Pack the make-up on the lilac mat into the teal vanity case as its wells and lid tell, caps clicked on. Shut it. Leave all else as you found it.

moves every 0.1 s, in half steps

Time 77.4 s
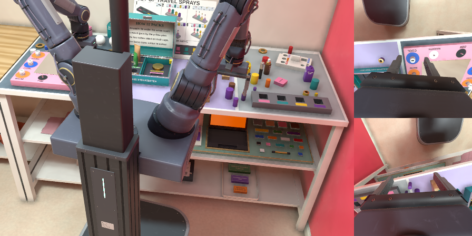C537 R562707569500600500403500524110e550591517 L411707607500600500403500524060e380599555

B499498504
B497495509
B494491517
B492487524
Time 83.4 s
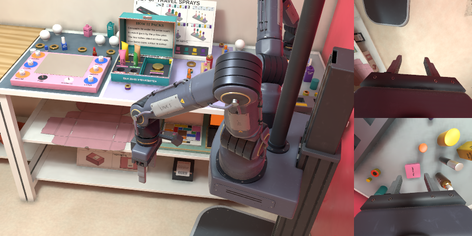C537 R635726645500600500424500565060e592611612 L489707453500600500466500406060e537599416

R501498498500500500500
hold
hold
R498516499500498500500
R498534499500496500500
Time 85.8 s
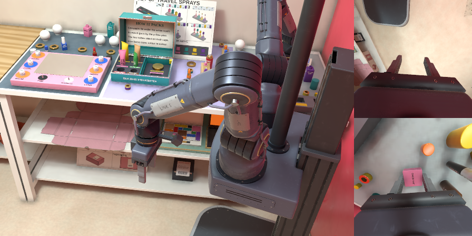C537 R635739644500600500421500562049e594618619 L489707453500600500466500406060e537599416

R498482499
R493460500502500501500
R475434498502496501500
R453414495500494500500
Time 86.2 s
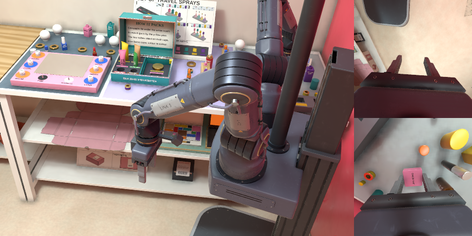C537 R633731645500600500421500561049e592613614 L489707453500600500466500406060e537599416

R431406496500492500500
R412408495500490500500
R395432496500488500500
R381460496500488500500
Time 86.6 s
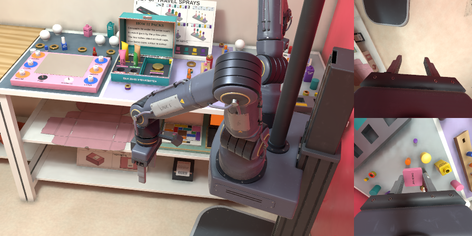C537 R615713644500600501417500555049e588598596 L489707453500600500466500406060e537599416

R369482495499486502500
R369494495499486502500
R368500497500484500500e463496488
R369500495500484500500e452502493
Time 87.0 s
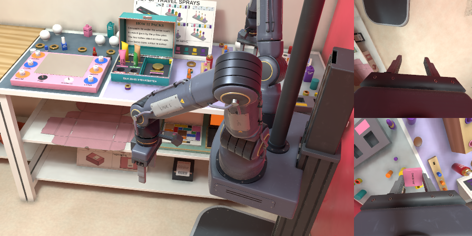C537 R587711643500600500411500546049e583595589 L489707453500600500466500406060e537599416

R369498495499486502500
R367498494499486502500
R368498497502486501500
R366500496502484501500
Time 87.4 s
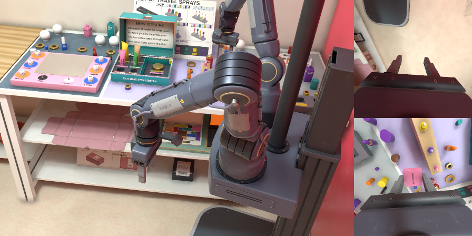C537 R559711643501600500407500536049e571597588 L489707453500600500466500406060e538599416

R367500494499484502500
R369500495499486502500
R371498497502486501500
R372498495502486501500
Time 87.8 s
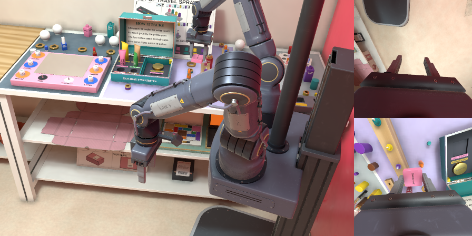C537 R530711642501600500403500526049e557602588 L489707453500600500466500406060e538599416

R367500494499484502500
R373508496499484502500
R382532497500486500500
R391556498502488501500
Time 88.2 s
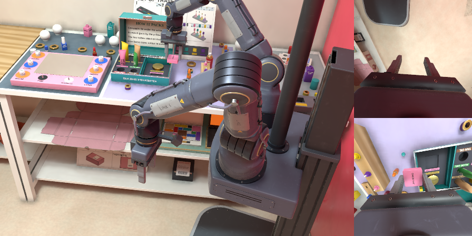C537 R502714641501600500401501515049e541613588 L489707453500600500466500406060e538599416

R408574497501490503500
R429578499501492503500
R458566501
R483548501502498501500
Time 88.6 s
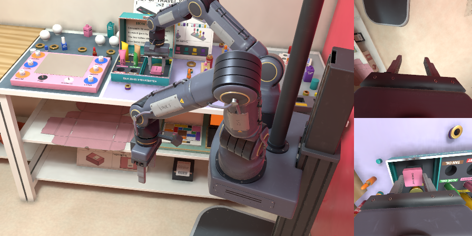C537 R486729640500600500400500509049e530628591 L489707453500600500466500406060e538599416

R497524501
hold
hold
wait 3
R503498502
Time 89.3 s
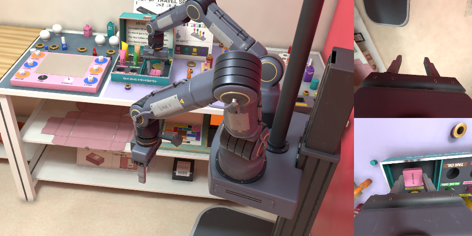C537 R485733641500600501400500509049e529630592 L489707453500600500466500406060e538599416

hold
hold
hold
R502500501
R501504503498500499500
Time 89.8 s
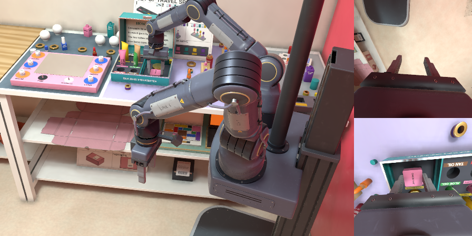C537 R486733641500600501400500509049e529630592 L489707453500600500466500406060e538599416

R501506503497500501500
R501508503
R502508501
R502508501
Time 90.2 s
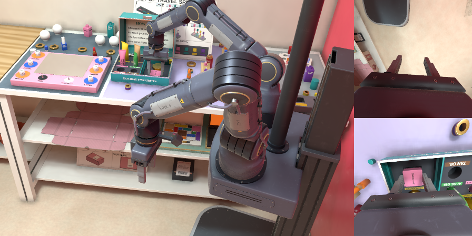C537 R485734642500600499400500509049e529632593 L489707453500600500466500406060e538599416

R500508500
R501510498
hold
R503502499
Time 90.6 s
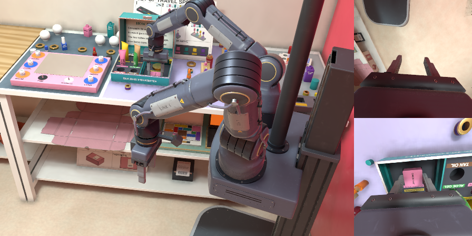C537 R485736642500600499400500509049e528633593 L489707453500600500466500406060e538599416

R503498499
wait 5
R500498500500500500510
R500498500500500500507
hold
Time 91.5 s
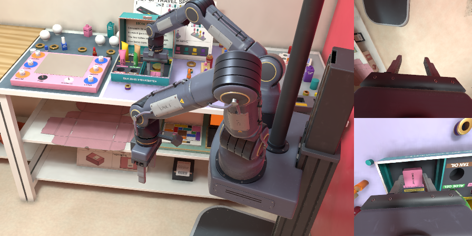C537 R485736642500600499400500509050e528633593 L489707453500600500466500406060e538599416

hold
hold
hold
R503492499
R503476499
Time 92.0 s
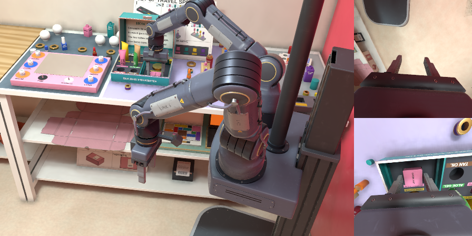C537 R485735642500600499400500509056e528633593 L489707453500600500466500406060e538599416

R506456502500498500500
R520440506500496500500
R549438513500490500500
R589452525500482500500
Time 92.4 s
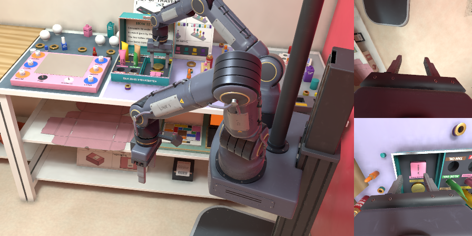C537 R492724644500600499400500503056e533625593 L489707453500600500466500406060e538599416

R620464536500476500500
R632472539500474500500
R636474541500472500500
R632478539498472499500
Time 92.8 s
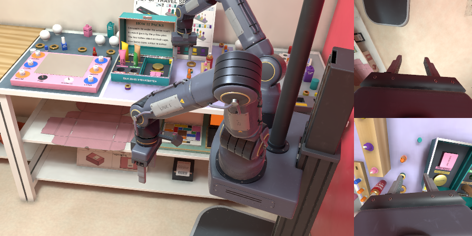C537 R520718652500600499401499483056e549613598 L489707453500600500466500406060e538599416

R637480539499472497500
R638482541501472498500
R634486540500472500500
R638490541500470500500
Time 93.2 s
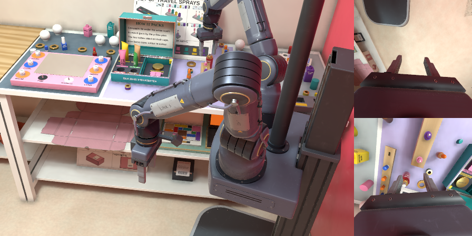C537 R549715661500600499407500463056e566607602 L489707453500600500466500406060e538599416

R633496537500472500500
R637496539500472500500
R636498541500472500500
R637498539501472498500
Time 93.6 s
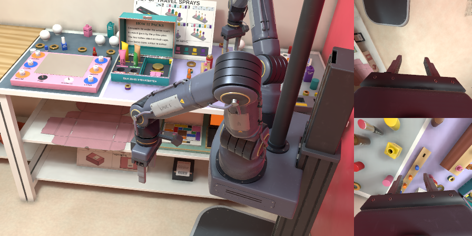C537 R578715669500600499417499445056e579608607 L489707453500600500466500406060e538599416

R637500539501470498500
R638500541500470500500
R637502539500472500500
R635504538500472500500
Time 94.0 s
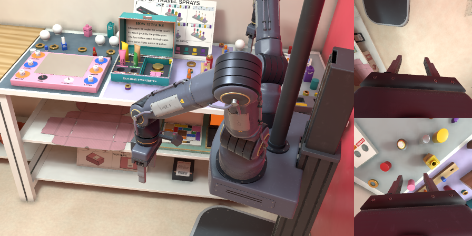C537 R607715678500600499430499428056e590613614 L489707453500600500466500406060e537599416

R635504538503472499500
R635508538503472499500
R637510539500470500500
R634512540500470500500
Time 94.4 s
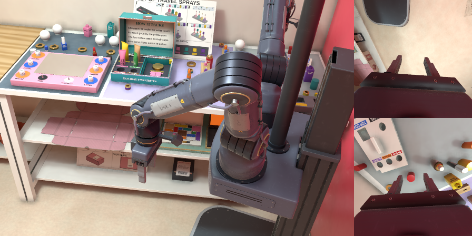C537 R636717687500600499447499415056e603624622 L489707453500600500466500406060e537599416

R632510539500472500500
R617508534503476499500
R603510529503480499500
R571516520503486499500
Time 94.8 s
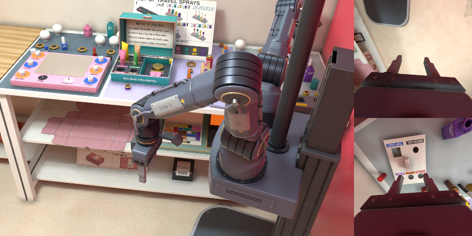C537 R660720693500600499462499408056e619644627 L489707453500600500466500406060e537599416

R538522511501492498500
R516512505
hold
hold
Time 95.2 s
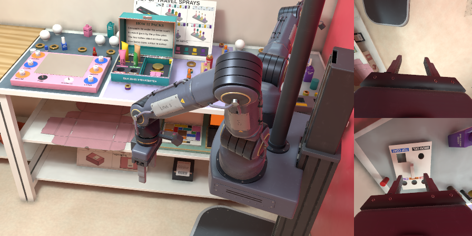C537 R663722694500600499464500407056e624652628 L489707453500600500466500406060e537599416

hold
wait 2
R498498499
R497498498
hold
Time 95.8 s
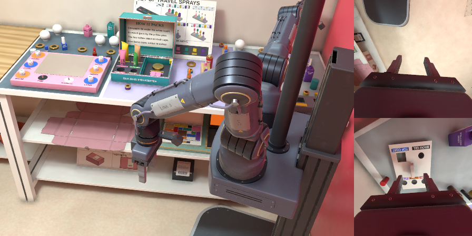C537 R662722695500600500464500407056e624651628 L489707453500600500466500406060e537599416

hold
hold
R501516498502498501464
R503534499
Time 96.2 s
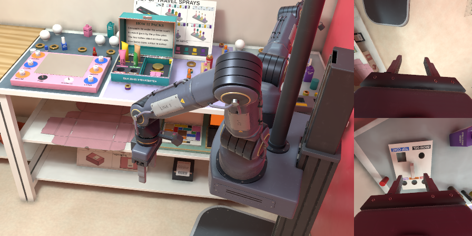C537 R662725695500600500465500406056e624651628 L489707453500600500466500406060e537599416

R504546498
R503542499500500500500
R501538498
R500528500
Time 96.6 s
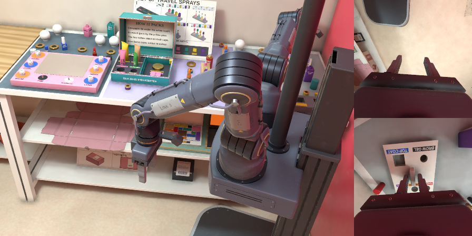C537 R663734695500600500465500406020e625657629 L489707453500600500466500406060e537599416

R498514499
R499502497
hold
hold
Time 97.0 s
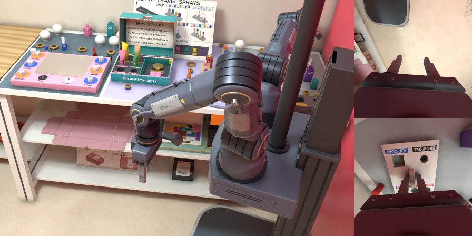C537 R663735695500600500465500406020e625658629 L489707453500600500466500406060e537599416

R500498500500500500480
hold
R499498497
hold
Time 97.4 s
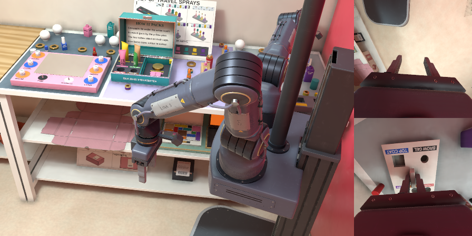C537 R663735695500600500465500406012e625659629 L489707453500600500466500406060e537599416

hold
hold
R499494497
R498480496
R494460494500502500500
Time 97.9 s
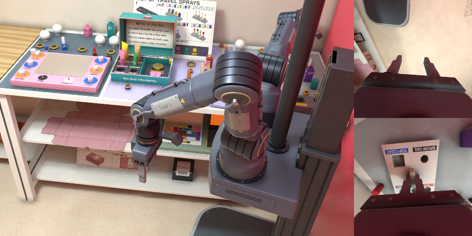C537 R663734695500600500465500406012e624657629 L489707453500600500466500406060e537599416

R478438479500504500500
R460428462500508500500e451386484
R443420448500512500500e438374474
R430416439499514502500
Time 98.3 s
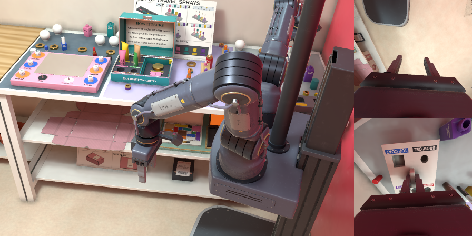C537 R655720688500600500459500409012e615636625 L489707453500600500466500406060e537599416

R413420436499516502500
R401436440500520500500
R385458449498524499500
R375478457497526501500
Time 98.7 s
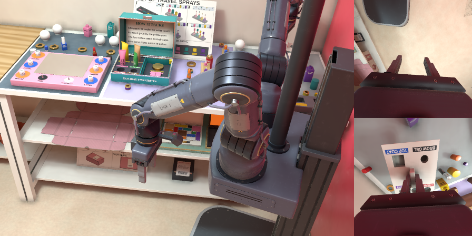C537 R634707676500600501446501416012e602613613 L489707453500600500466500406060e537599416

R374490463499526502500
R371494463499528502500
R373496464499528502500
R369498467500528500500
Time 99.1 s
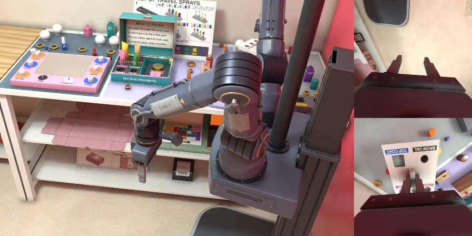C537 R607706668500600500430500428012e593604604 L489707453500600500466500406060e537599416

R370498465500528500500
R372498466499528502500
R370498465499528502500
R370498465500528500500
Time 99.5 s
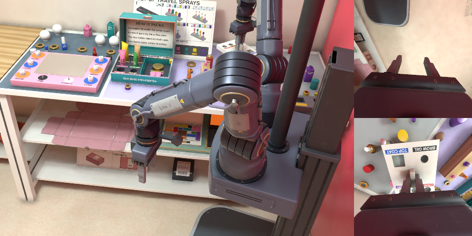C537 R579706661500600500417500444012e587600599 L489707453500600500466500406060e537599416

R370496465500528500500
R373496467499528502500
R373498467499528502500
R370498465499528502500
